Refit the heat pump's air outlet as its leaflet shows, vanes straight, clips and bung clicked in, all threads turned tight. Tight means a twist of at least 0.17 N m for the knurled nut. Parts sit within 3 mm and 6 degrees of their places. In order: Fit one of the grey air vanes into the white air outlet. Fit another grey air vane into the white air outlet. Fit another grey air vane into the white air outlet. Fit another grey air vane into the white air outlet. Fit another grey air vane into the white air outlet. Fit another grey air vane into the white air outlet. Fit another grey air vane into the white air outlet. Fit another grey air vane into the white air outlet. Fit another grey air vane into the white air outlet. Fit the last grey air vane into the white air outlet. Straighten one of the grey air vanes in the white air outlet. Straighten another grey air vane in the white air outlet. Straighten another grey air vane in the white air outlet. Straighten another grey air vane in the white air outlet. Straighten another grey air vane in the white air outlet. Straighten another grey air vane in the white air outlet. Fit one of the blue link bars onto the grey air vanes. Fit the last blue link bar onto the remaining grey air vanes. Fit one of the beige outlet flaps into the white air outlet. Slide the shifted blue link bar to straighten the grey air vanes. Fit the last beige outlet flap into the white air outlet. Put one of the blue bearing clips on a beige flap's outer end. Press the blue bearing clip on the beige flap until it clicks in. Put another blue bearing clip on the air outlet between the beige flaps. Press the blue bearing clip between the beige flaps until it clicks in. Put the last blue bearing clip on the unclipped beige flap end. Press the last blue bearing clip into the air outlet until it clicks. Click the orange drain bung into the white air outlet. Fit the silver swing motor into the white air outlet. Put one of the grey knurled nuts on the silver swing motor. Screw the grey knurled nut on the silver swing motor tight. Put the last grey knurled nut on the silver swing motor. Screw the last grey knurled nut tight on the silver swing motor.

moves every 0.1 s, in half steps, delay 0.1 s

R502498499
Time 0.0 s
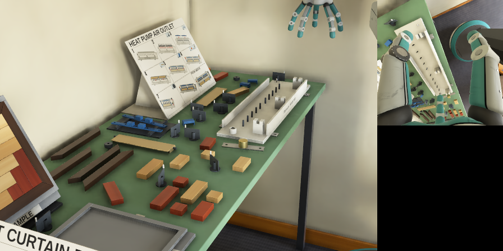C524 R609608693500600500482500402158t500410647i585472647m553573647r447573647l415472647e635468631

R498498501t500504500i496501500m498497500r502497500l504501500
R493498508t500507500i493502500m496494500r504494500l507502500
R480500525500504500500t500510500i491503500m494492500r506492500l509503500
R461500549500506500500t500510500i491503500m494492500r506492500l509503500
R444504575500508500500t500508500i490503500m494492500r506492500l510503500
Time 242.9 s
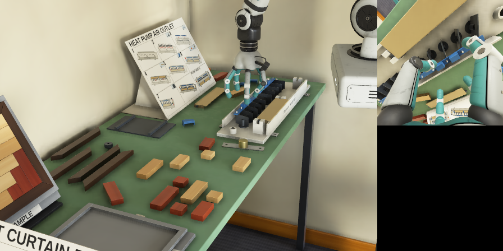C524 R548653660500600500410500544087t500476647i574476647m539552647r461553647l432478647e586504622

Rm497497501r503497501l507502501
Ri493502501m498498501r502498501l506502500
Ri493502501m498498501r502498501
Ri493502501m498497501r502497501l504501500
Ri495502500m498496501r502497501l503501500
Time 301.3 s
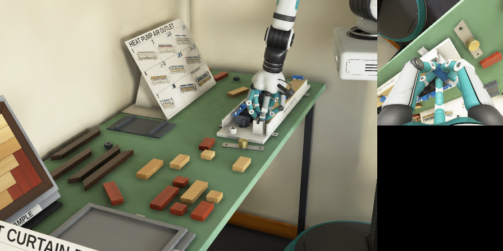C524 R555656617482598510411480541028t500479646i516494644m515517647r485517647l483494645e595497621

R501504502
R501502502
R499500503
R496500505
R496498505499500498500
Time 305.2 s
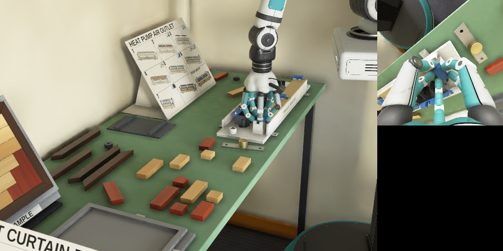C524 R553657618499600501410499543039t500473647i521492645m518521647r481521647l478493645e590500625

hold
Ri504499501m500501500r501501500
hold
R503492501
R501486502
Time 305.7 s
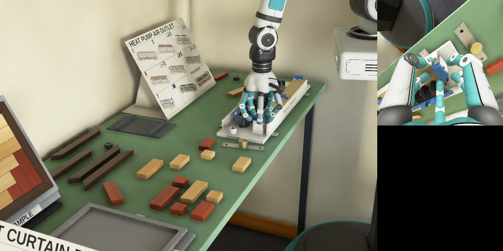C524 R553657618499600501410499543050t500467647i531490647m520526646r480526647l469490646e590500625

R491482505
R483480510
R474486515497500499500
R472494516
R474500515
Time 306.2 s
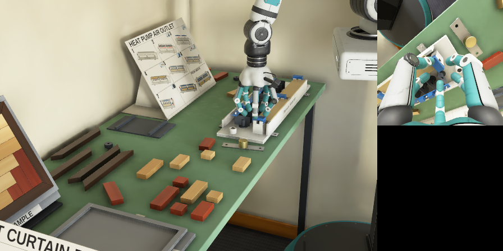C524 R548654620500600500410500543050t500467647i531490647m520526646r481526647l469490646e591499628

R479504512
R488506507
R499508503
R503508501
R503510501
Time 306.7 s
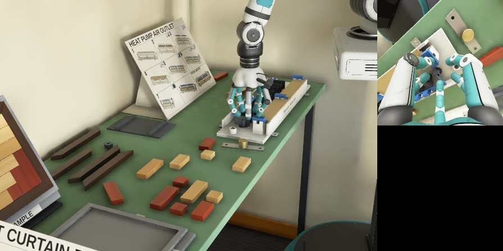C524 R545655622500600500410500543049t500468646i531490647m520526646r481526647l469490646e588501628

R501512502
R499516503t500498501
R499518503t500497502
R499518503t500496502
Rt500496503
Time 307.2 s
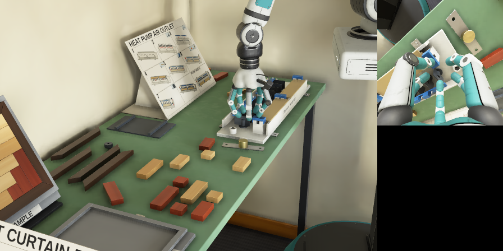C524 R545656621502600499410502543048t500469645i531490647m520526646r481526647l469490646e587501628

R499518503502500503500
Rt500495504
hold
R500516504t500493504i501500500m500501500r499501500l498499500
R498508505t500492504
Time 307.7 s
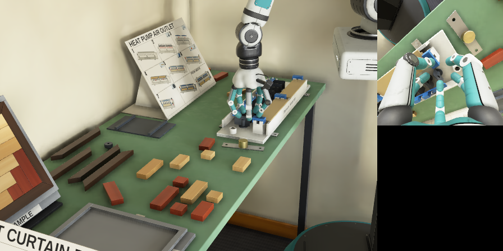C524 R545656621502600499409503542048t500469645i531490647m520526646r481526647l469490646e587502629

R500496512t500492504
R498474533503502505500t500493503i501500500
R498454561504504503500t500495502
R492456596505506502500t500502499
R488474621504506500500t500504498
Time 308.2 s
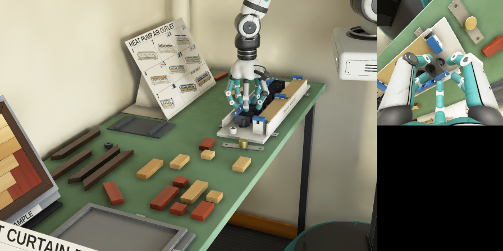C524 R543649631501600501410500544055t500461649i532490647m520527646r480527647l467489646e592498632

R484490635506508499500
R485496640506508499500t500503498
R486498641506508499500
R486498641507508496500
R486500641508508498500
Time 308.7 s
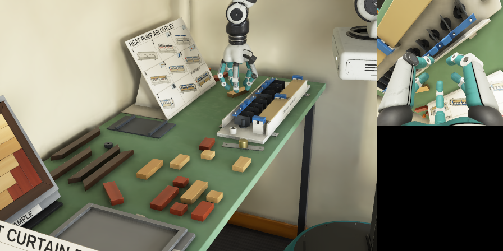C524 R539647667502600504414500551052t500466646i532490647m520527646r480527647l467489646e592499648

R486500641506508499500
R484500642506508499500
R485500640508508498500
R487500627508508498500
R487498608506506499500
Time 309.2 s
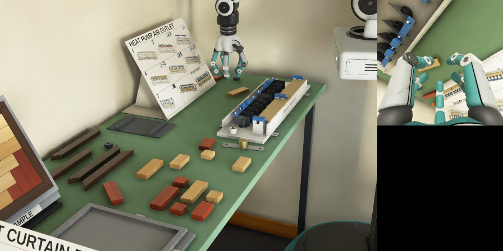C524 R534647708505599509418499557052t500466646i532490647m520527646r480527647l467489646e588507667

R491498574504504500500
R497498539
R499498514
hold
R502500499
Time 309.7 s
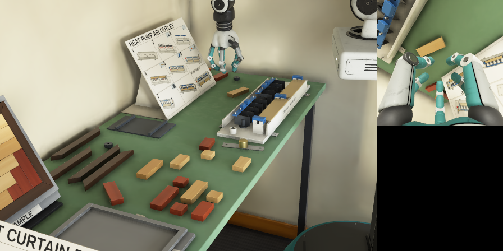C524 R533647719505599511419498559052t500466646i532490647m520527646r480527647l467489646e587511672

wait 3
R501498497
hold
R501498497
hold
hold
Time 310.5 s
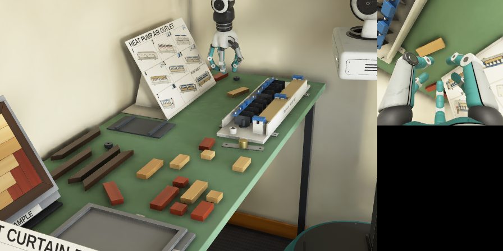C524 R533647718505599511419498559052t500466646i532490647m520527646r480527647l467489646e587511672

hold
B503499500
B511496500
B521493500
B525491500
B521493500
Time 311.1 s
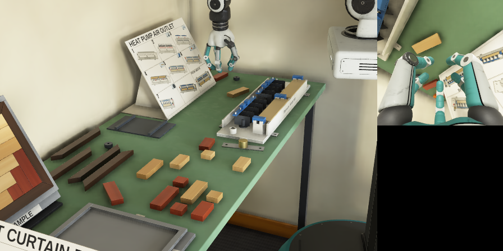C524 R526647722505599511419498559052t500466646i532490647m520527646r480527647l467489646e580511676

R503500501500502500500 B511497500
hold
hold
hold
hold
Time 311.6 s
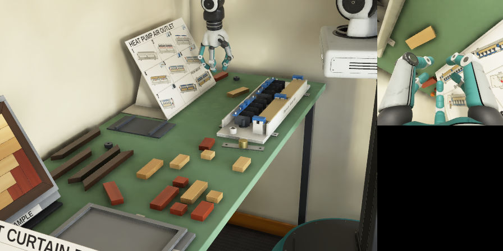C524 R524647723505599511420498560052t500466646i532490647m520527646r480527647l467489646e578511677

hold
hold
hold
Rt500501500i502499499m499499500r501499500l502501500
Ri504498501
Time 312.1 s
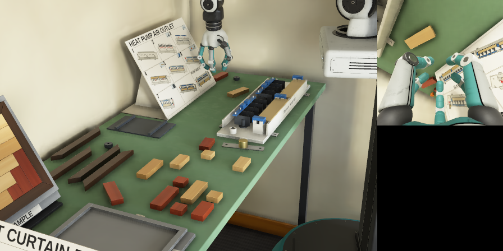C524 R524648723506599511420498560052t500466646i532490647m520527646r480527647l467489646e578511677

Rr503497499
Ri504499501m499499501r503497499l502500501
Ri504499501r502497499
Ri504499501m499498501r502497499
Ri504499501m499498500r502497498l502501500
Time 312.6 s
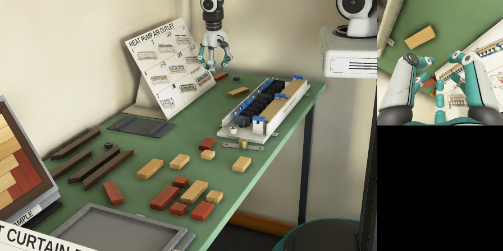C524 R524648723506599511420498560046t500467646i538488648m518526647r483524646l470490647e578511677

Ri504499501m499498500r502497499l502501500
Ri504499501m498497500r502497499l502501500
Ri504499501r502497499l502501500
Ri504499500m498497499r502497498l503501499
Ri504498500r502497498
Ri504498500r502497498
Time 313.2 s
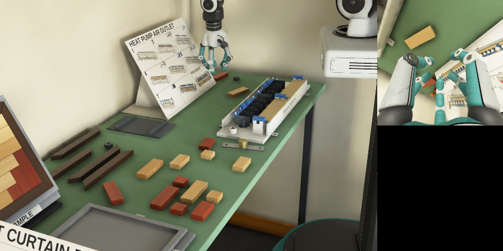C524 R524648723506599511420498560039t500467646i545486649m516522647r486519643l474491647e578511677

R501492502i504498500r502497498
R500482504i504499500r502497498
R499458523501502502500i504499500r502497498
R498436549501506502500i504499500r502497498
R494416586502510503500i504499500r502497498
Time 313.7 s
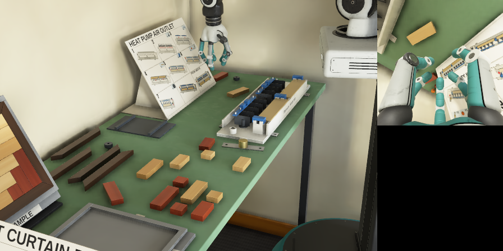C524 R523641727505599512420497560036t500467646i550484649m516521647r489515640l474492646e579509677

R490406616503512505500i504499500r502497498
R489406635506514506500i504499500r502497498
R488416642506516506500i504499500r502497498
R488442642506516506500i504499500r502497498
R487472636507514508500i504499500r502497498
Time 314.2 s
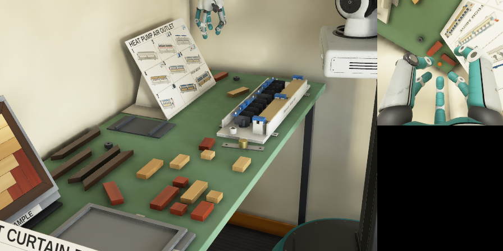C524 R519617764502599515430491571032t500467646i556482649m516521647r492510637l474492646e583514688

R490512616506512506500i504498500r502497498
R493544589503510505500i504498500r502497498
R496572550503506505500i504498500r502497498
R499588519i504499500r502497498
R501594502i504499499r502498497
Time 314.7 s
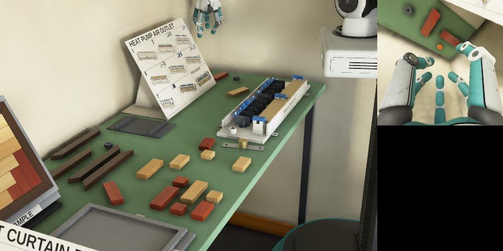C524 R517631785499599516436487576029t500467646i562480649m516521647r495506635l474492646e579531701

R501594497i504499499r502498497
R501584497i504499499r502498497
R501570497i504499499r502498497
R501544497i504499499r502497497
R503522496i504499499
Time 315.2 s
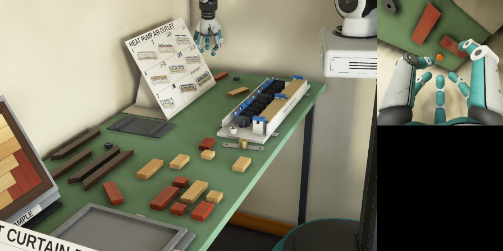C524 R517651785499599517436486575026t500467646i567478648m516521647r498503630l474492646e576542705

R501506497i504499499r502497497
Ri504499499
Ri504498499r502498497
Ri504498499r502498497
Ri504498499r502498497
